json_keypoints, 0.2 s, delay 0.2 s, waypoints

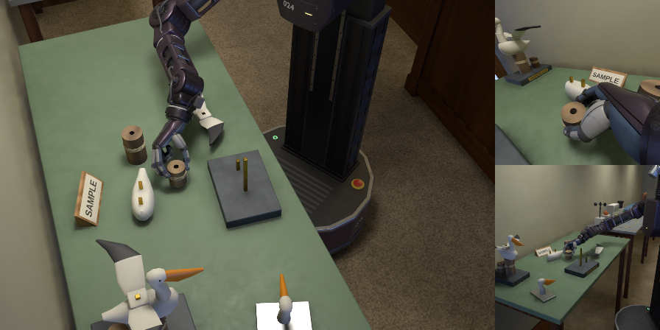R 614 9 852, 29 65 -70, 91 -40 1, 35, tips 12 16 105, 20 63 105, 5 64 105, -8 34 49, -18 34 44. Base. Camera 1177 663 1875, -51 -40 -76, -62 79 0
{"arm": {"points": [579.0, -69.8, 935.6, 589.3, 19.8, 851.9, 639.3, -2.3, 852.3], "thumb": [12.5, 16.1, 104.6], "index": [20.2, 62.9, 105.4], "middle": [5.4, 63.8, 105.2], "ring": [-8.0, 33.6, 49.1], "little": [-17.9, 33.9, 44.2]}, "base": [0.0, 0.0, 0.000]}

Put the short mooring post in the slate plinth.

{"arm": {"points": [555.3, -39.0, 978.3, 555.1, 49.3, 894.6, 593.8, 40.7, 894.9], "thumb": [14.5, 38.0, 99.5], "index": [19.1, 53.1, 103.4], "middle": [5.2, 53.8, 102.2], "ring": [-8.9, 35.3, 47.1], "little": [-18.0, 35.3, 42.7]}, "base": [0.3, -0.5, 0.001]}
